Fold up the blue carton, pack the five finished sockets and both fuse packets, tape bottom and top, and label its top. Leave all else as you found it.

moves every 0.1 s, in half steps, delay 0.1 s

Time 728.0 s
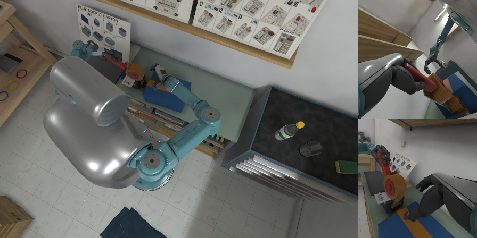C570 R466748401451585518486472595075t515501625i521592626m504592626e535695316 L408743427578558478443581513016t515469624i519439625m503438626e350733375

R524512473509486479500
R512506484503492489500 Lt502473489
hold
hold
R500502500500500500500
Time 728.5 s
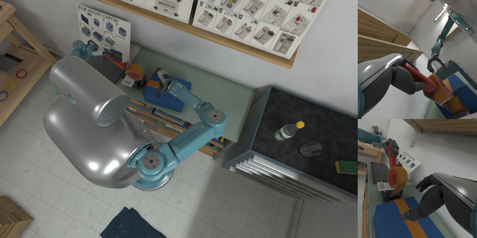C570 R471750397460590519474469592075t515501625i521592626m504592626e540691312 L408743427578558478443581513016t514470624i519439625m503438626e350733375

Rt507504501i500504499m500501500
R500500500t535524499i501518495m500512500
Rt554549485i503530489m500529498
Rt548571466i505542477m500548486
Rt513577454i504533477m500542482
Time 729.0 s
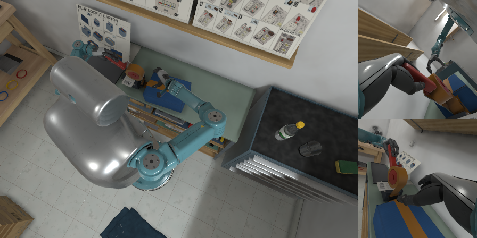C570 R471750397460590519474469591066t561533619i523615618m504613625e540691312 L408743427578558478443581513016t514470624i519439625m503438626e350733375

Rt489557463i502519484m500525484
Ri501508492m500511491
Rt489510494m500508492
Rt492504499
R505506497501500497500
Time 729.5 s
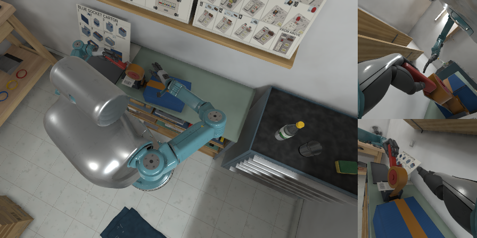C570 R471750397460590519474469591030t560602575i527643597m504651604e540691312 L408743427578558478443581513016t514470624i519439625m503438626e350733375

R516516492503498496500
R532534483505494493500t499501499
R548552475507490487500
R560564468508490482500
R567572464508488482500
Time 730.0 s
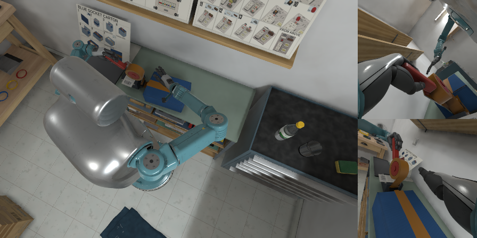C570 R479759393466592521468468589029t555604574i527643597m504653602e541692309 L408743427578558478443581513016t514470624i519439625m503438626e350733375

R571576462510488481500
R571576464510488481500
R565578465508488482500 L500496500500502496500
R558576469508490485500 L498496501501502493500
R542574477505492488500 L499494503502504490500
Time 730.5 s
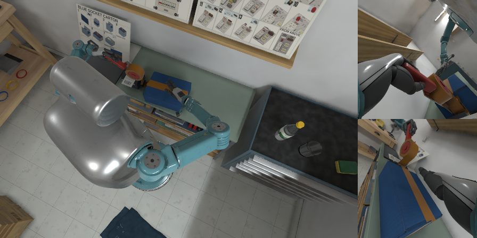C570 R497778384478594526453467582029t555604574i527643597m504653602e544697302 L408743427578558477444582513016t514470624i519439625m503438626e351733375

R526570486502496492500 L502492504501506488500
R511560494502498495500 L502492504501506488500
R504550498 L501494502501504488500
R500534500 L500494500499502489500
R500522500 L502496499498502492500
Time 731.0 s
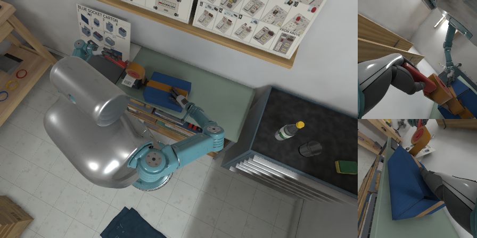C570 R502793381482594528449466579031t555604574i527645595m504655599e541707301 L408741427582552475451586517016t514470624i519439625m503438626e353734378

R500518500i500498502 L507498501498500492500
L511498499497500490500
Ri500496505m500496505 L512498496496500488500
Rt500500501 L512498496496500488500
Ri499496505m500495506 L510500497497500490500
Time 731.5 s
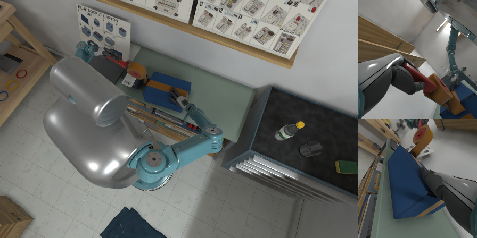C570 R502795382481593530449464578033t555604574i527647593m504657597e539709300 L411741427585546474456589515016t514470624i519439625m503438626e355735378

Ri499495506m500495507 L506500499496500493500
Rt501499501i499494507m500494507 L504498500
Rt501499501i499494507m500493508 L504498500t506472490i501517493
Rt500499501i499493508m500493508 L504498500499500494500
Rm500492509
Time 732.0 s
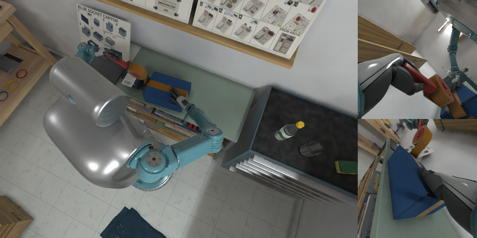C570 R502795382481593531449464578032t556604575i527646594m505656598e539710300 L411741426585545473458590514017t512471623i521441625m503438626e356736377

Ri499493508 Lt507471490i499515494m501513493
Ri499492509m500492509
Rt499501500m500492510 L502498499494498494500
Rt500501500i499492509m500491510 L502500499489494492500
Rm500490510 L501500497486490491500
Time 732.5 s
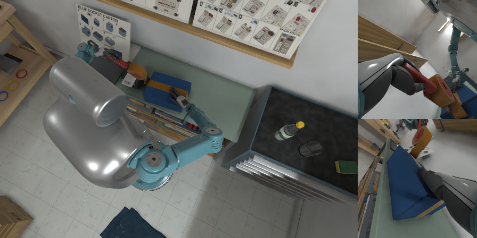C570 R502794382480593531449463578031t556604575i527645595m504655600e539710300 L411741426586544474458590513017t512471624i521441625m504438626e356736377

Rt501500499i499492509m500490510 L503500496486488491500t508471490
Rt499501500 L503504496489492492500
Rt500500499m500491510 L503510496494496492500
L504514498495498491500
L504512500t510470489
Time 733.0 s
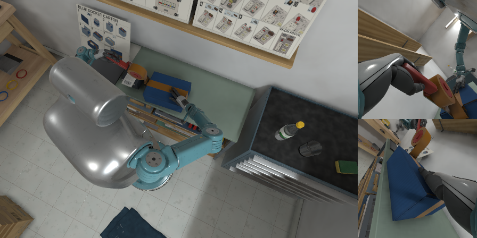C570 R502794382480593531449463578030t557604574i527644597m504654601e539710300 L411742426588542478458591504017t511472624i521441625m504438626e356738372

Rt499501500m500490510 L504506500496500493500
Rt498501501i499492507
hold
Rt501500500m500490510 Lt512470489
Rt501500500
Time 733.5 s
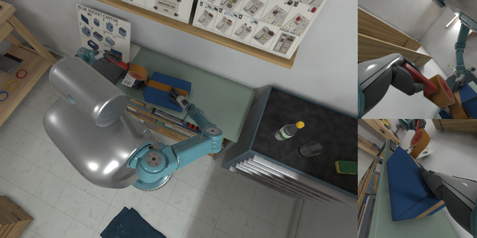C570 R502794382480593532449463578029t555604575i527643597m504654601e539710300 L411744426588542478458591503017t511472624i521441625m504438626e356738372

L506504499
L506512499
Rt501500500 L505520497
Rt499500500i498493507 L505526497
Rt499500500 L505526497
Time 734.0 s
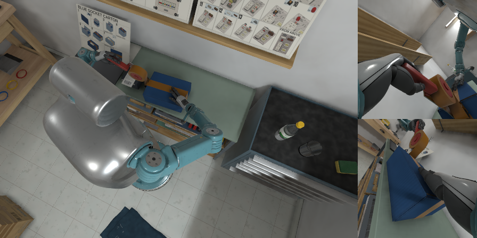C570 R502794382480593532449463578030t557604574i527643597m504654601e539710300 L411747426588542478458591503017t512472624i521441625m504438626e357738372

Rt499500500i499493508m500490511 L505522497t512470489
Ri499493508 L504514498
Rt498501500m500489511
Rt500501500m500491509 L506502499
Lt513469488
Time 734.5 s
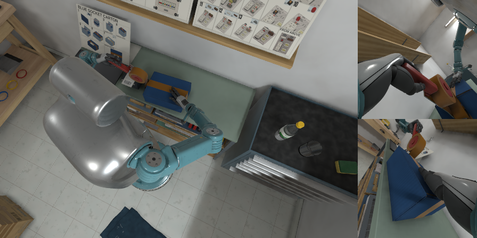C570 R502794382480593532449463578029t555604574i527643597m504654602e540710300 L411751426588542478458591503017t513472624i521441625m504439626e358739373

Rt501499500m500490510
hold
Rt500500501m500489511 L502496499500502496500
L501490502504506498500e492492511
L496482505507510505500e485484519
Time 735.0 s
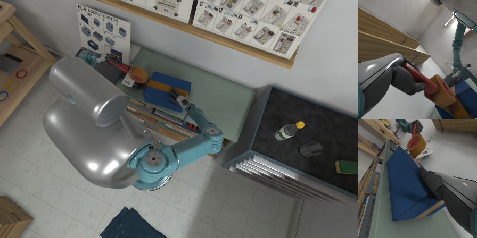C570 R502794382480593532449463578030t556603575i527643597m504654602e539710300 L411751426587543478456590505017t515472624i521441625m504440625e358739373

Rm501489511 L492474506512512510500t509469489m500510494
L492460506513512511500t505470489m500508495
Ri499493507 L495444503511508512500t499470489i500517493m500505497
L498426496507504512500t496471489m501503499
L502412490505502513500
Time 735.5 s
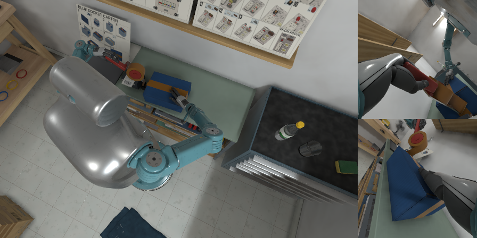C570 R502794382480593532449463578030t556604575i527643597m505654602e539710300 L409741427579557476446582518014t524471624i521440625m503444622e353734377

L506402486506502515500
Rm500488511 L509400484507500517500t497471489m500506497e461464507
L510402481505500518500e462460514
L510412481504500516500
L509434486504500512500
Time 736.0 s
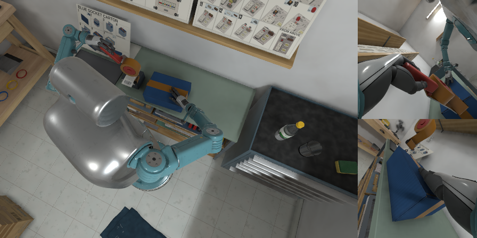C570 R502794382480593532449462578029t556604575i527643597m504653602e540710300 L410717422567571479433570523016t520471624i522440625m503441624e343725379

L507458492503500505500
Ri499494506
L500494500
Lt499471489m501508496
Rm500488512 L501498502
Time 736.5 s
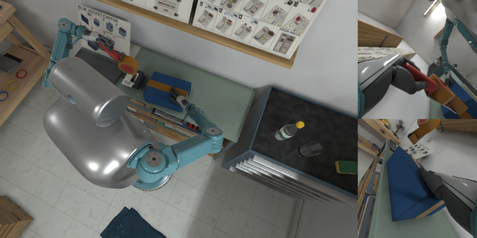C570 R502794382480593532449463578029t556604575i527643597m504653602e540710300 L411710421564575481429566525016t519471624i522440625m503441624e340721381

hold
hold
hold
Ri499495506 L502500504
hold
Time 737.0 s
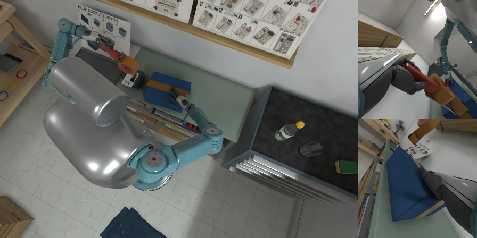C570 R502794382480593532449463578029t556604575i527643597m504653602e540710300 L411710421564575481430567525016t517471624i523440625m503439624e340721381

hold
hold
R502504495 L501498502500498500500
R502488495 L502496504498496501500
R502466492490504498500i499495505m501489511 L501494506498494501500t500471489m501510496
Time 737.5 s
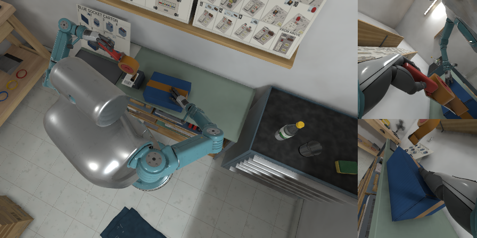C570 R502793382481593531449464578028t556604575i526642599m504652604e540709300 L411710421563575482429566524017t517471624i523440625m503439624e340721381

R504448486491508505500i499496504 L501492506499492503500
R504442473493516517500i500503497m501492506 L504490507498488505500
R503448460495526530500i501505494m500505495 L503490510499484507500
R505462445495534541500m499511489 L504490512499482507500
R505470438494540548500m499510491 L504488512500482509500
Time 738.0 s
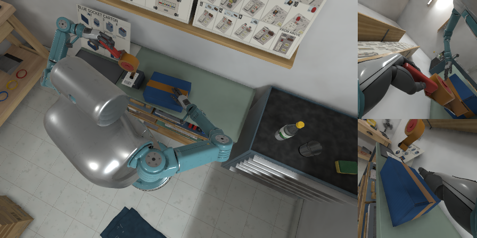C570 R502781375471591530467462586024t556604575i526642599m505644611e547704290 L412709424561579487423562516017t515471624i523440625m503439625e339720381

R505474434495542550500t500500499m500506494 L504488512498482510500
R507476433496544552500i500501499 L502488512498482510500
R507476433496544552500 L503488514499480507500
R506476431495544550500m500501499 L505488513499480507500
R504478432495542550500 L504490512500482509500
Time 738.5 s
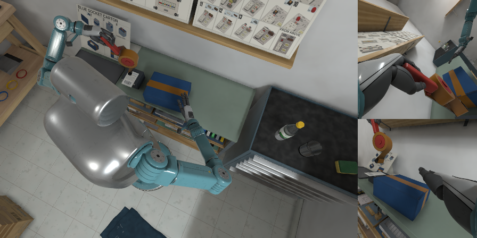C570 R503773359447574542519463591029t555604574i527644596m505653603e544715258 L413707428554584497416554502017t515471624i523440625m503439625e337717381

R503480433495542550500 L504488512500482509500
R502478436497542549500 L503488514499482507500
R502480436496542548500 L505488513499482507500
R501478434496542548500 L504488512500482509500
R500478432495542550500 L504488512500482509500
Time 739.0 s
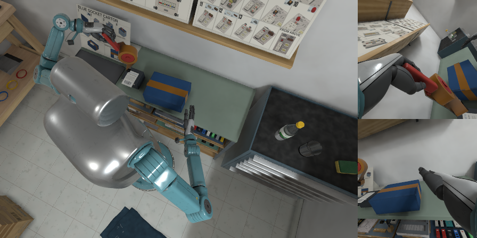C570 R503766342439550561563485576030t556604574i527644596m505654602e524723229 L414704431546589504412546488017t515471624i523440625m503439625e335713382

R500478432496544552500 L505490513500482509500
R500478432496544552500 L505490513499482507500e490474507
R501478434494542548500 L504490512499484507500e490476507
R498480437495540546500 L502492508500488504500
R499484451497532536500 L500494504501494502500
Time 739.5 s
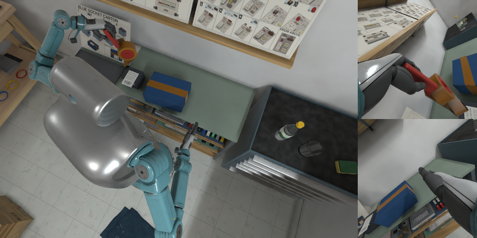C570 R504759326448528581585522547030t556604574i527644596m505654602e494721210 L415702435537592510412539474017t515471624i523440625m503439625e332707384

R499488469498522526500
R500494484499512514500 L500496500500500500500
hold
hold
L500498500
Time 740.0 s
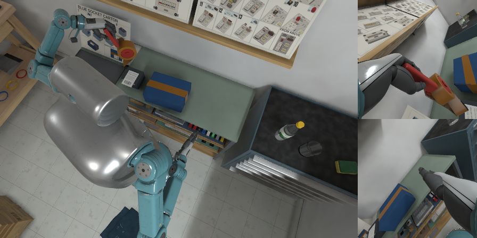C570 R504757320456522587586537535030t556604574i527644596m505654602e478718205 L414702435536593511412538473017t515471624i523440625m503439625e332706385

hold
hold
hold
L499496498
L498496496
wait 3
B500499500
B501495500
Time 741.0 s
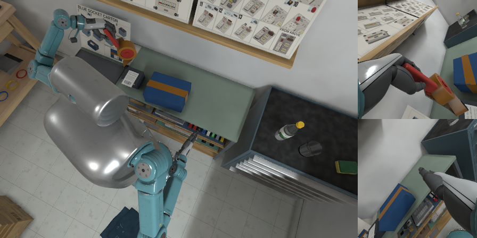C570 R504757320456522587586536535030t556604574i527644596m505654602e478718205 L414702435536593511412538473017t515471624i523440625m503439625e332706385

B502489500
B503483499
B505477499
B506471499
B507465499
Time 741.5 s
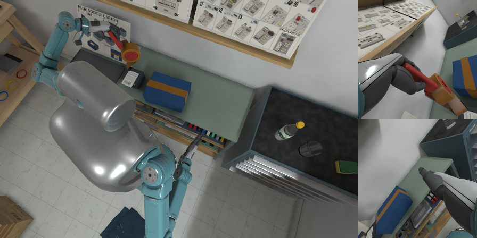C570 R511757315456522587587536534030t556604574i527644596m505654602e484718201 L422702431536593511412538473017t515471624i523440625m503439625e338706381

B507460499
B508455498
Lt502470488i497518492m502511495 B510450498
B511446498
B511442498
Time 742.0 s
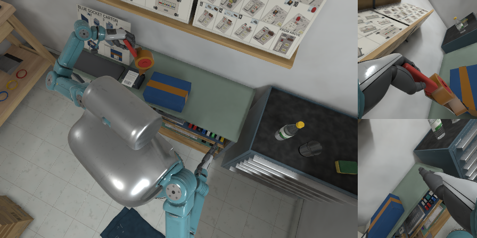C570 R532757302457522587587536534030t556604574i527644596m505654602e503718189 L443702417536593511411538473017t515471624i521440625m504439625e359706369

B512438498
Li501518493m500510496 B512435498
B513433498
B513431497
B514430497
